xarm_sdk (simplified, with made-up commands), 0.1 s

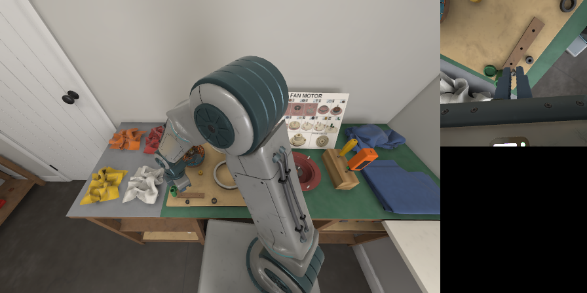R 281 345 95, 0 0 -100, -73 -68 0, 8. Base. Camera 0 159 717, 64 7 -77, 10 -99 0
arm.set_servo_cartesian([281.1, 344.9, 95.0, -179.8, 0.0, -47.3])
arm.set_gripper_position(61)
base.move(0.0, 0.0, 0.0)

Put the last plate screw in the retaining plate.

arm.set_servo_cartesian([292.2, 305.9, 111.0, -180.0, 0.0, -47.3])
arm.set_gripper_position(40)
